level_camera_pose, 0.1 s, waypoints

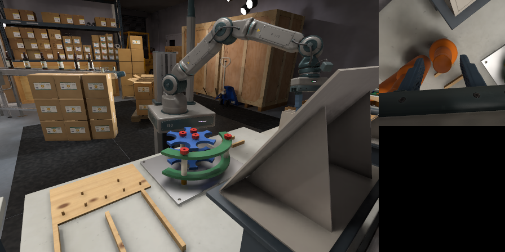R 431 190 660, 3 97 -26, -100 1 -8, 55. Base. Camera 470, 1 36 93, 100 -2 0
R608548415503597474400501492055 B500500500

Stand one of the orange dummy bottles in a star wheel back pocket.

R608554415501597474400500493055
